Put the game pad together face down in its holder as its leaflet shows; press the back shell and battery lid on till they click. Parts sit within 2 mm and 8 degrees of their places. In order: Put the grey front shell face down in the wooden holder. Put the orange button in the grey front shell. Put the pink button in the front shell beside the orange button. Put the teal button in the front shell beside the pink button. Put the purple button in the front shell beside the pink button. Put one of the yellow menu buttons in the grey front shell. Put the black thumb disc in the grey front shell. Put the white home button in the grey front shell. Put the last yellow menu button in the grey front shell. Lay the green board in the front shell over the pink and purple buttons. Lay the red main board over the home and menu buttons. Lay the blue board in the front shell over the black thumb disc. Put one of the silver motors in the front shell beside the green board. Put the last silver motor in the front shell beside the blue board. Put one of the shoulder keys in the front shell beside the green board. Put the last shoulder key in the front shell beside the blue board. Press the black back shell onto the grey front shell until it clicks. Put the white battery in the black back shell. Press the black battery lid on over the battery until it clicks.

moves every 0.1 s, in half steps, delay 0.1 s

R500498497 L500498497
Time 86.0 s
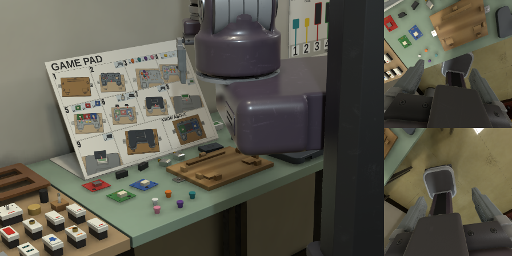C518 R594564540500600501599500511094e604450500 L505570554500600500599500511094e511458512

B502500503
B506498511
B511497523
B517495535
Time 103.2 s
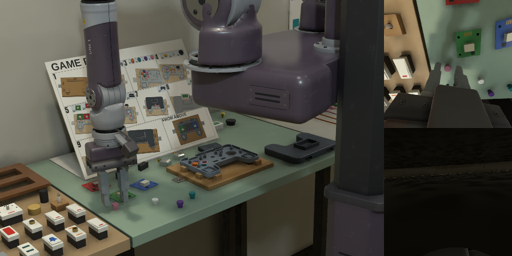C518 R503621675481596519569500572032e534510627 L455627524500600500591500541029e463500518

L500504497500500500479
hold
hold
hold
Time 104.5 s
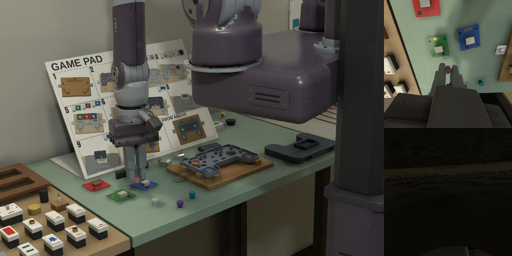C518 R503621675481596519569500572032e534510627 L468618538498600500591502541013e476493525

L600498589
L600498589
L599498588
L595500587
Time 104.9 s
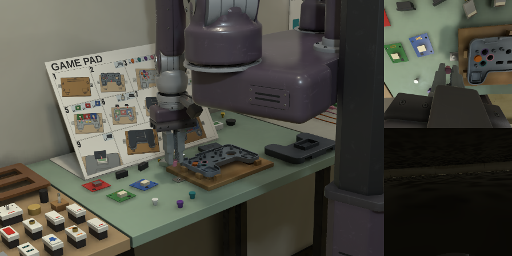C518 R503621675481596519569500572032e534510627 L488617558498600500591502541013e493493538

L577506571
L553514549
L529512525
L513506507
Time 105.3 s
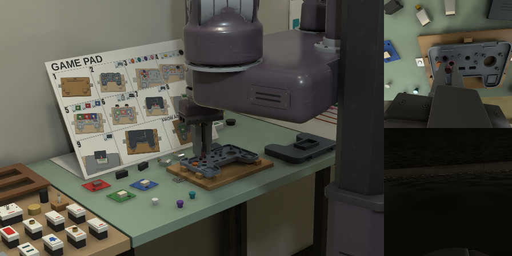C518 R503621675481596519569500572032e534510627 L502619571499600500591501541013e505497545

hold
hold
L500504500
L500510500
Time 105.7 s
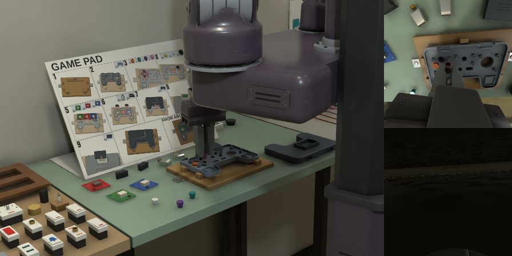C518 R503621675481596519569500572032e534510627 L503620572499600501591500541013e506498546

L500512500
L500510500
L500508497
L500506497
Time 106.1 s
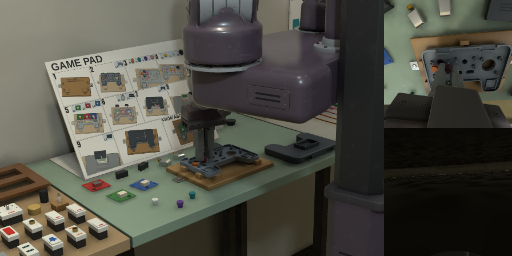C518 R503621675481596519569500572032e534510627 L503623572499600500591501541013e506500547

hold
hold
hold
L500500497499500499510
L500500497499500499504
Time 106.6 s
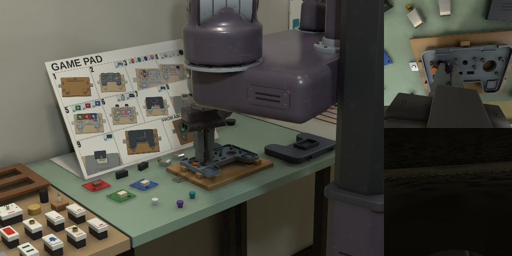C518 R503621675481596519569500572032e534510627 L503623572499600501591500541013e506501547

hold
hold
hold
hold
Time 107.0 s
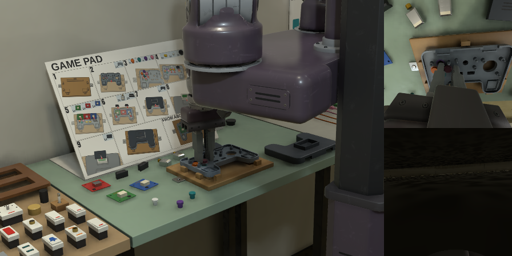C518 R503621675481596519569500572032e534510627 L503624572500600500591500541017e505501547

L500490497
L500478497
L497468483501508501500
L492462457501520501500e495460469
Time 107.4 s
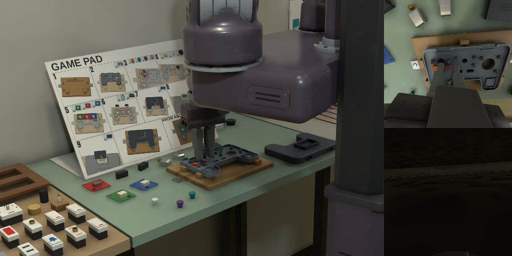C518 R503621675481596518569500572032e534510627 L502621572500600500592500540017e505499547

Re501502499 L486470425500530500512e487462460
L481488394499540499500
L477504381499546499500e474488456
L475514379500546500500
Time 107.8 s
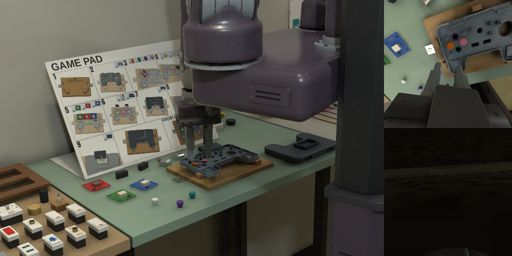C518 R503621675481596518569500572032e534510627 L499616554500600501599500516029e503492539

L481518396500538500500e471510473
L490520426500528500500e473518490
L494518459499516501500e485518495
L496510482e494510500
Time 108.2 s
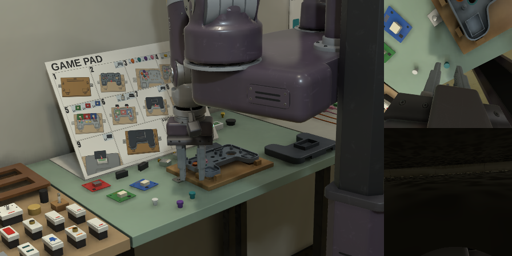C518 R503621675481596518569500572032e534510627 L496621536500600501600500491029e497493533

Le499502501
hold
hold
L503518497
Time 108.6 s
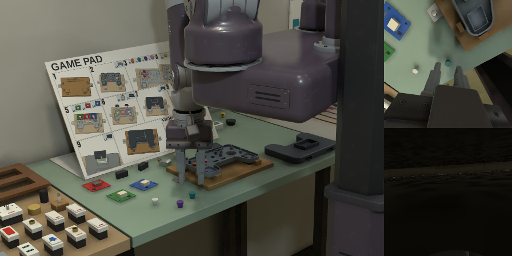C518 R503621675481596519569500572032e534510627 L495621535500600500599500490029e496494533

L503536497
L500534497
L500520497
L500508497
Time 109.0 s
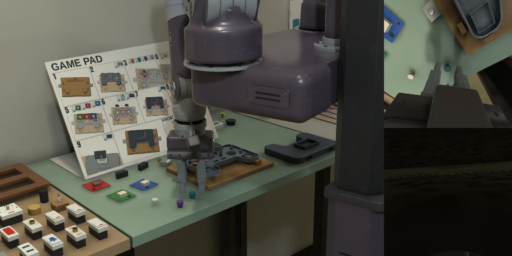C518 R503621675481596519569500572032e534510627 L495628535500600500599500490029e496500535

L500502497500500500479
hold
hold
hold
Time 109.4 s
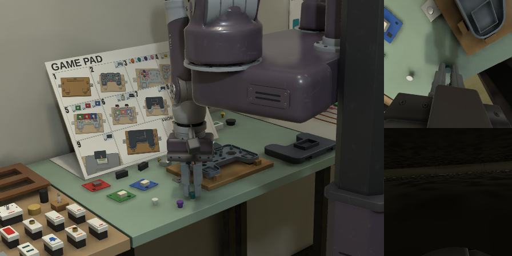C518 R503621675481596519569500572032e534510627 L495628535500600500599500490013e496501535

L501496499
L501488499
L500474500503502500500
L503450511500512500500
L507434530500524500500
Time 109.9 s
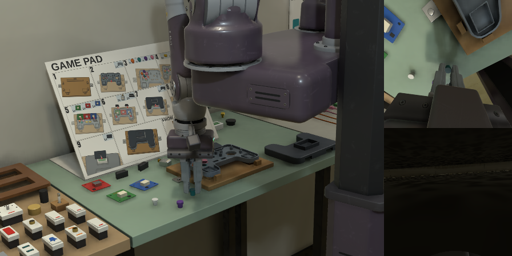C518 R503621675481596518569500572032e534510627 L496626535500600501599500489013e496499535

L514442564500536500500
L521462594499544499500
L524484608499544499500
L525502607500542500500
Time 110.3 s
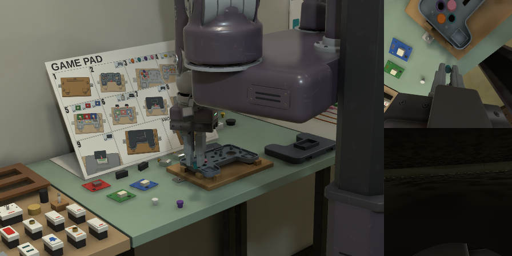C518 R503621675481596519569500572032e534510627 L498614548500600500594500466013e501489535

L518520585503534500500
L512532553503524500500
L508528526503514500500
L503512509
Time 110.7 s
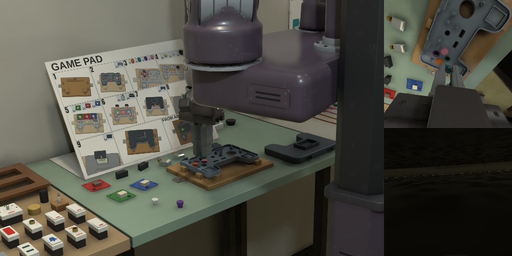C518 R503621676481596519569500572032e534510627 L502618566500600500582500443013e505495543

L501502499
hold
hold
L500502497
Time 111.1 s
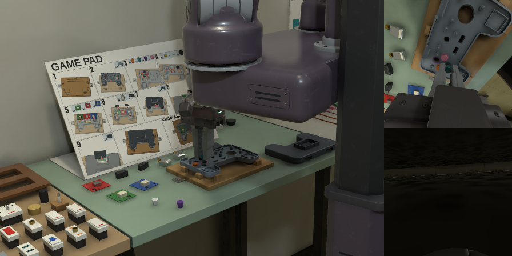C518 R503621675481596519569500572032e534510627 L502620567499600501581501441013e505497544

L500508497
L500512497
L499512499
L500510497
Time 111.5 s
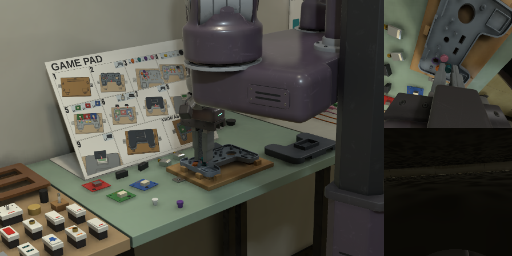C518 R503621675481596519569500572032e534510627 L502622567500600501581501441013e505498544

L500508497
hold
hold
L500500497500502500510
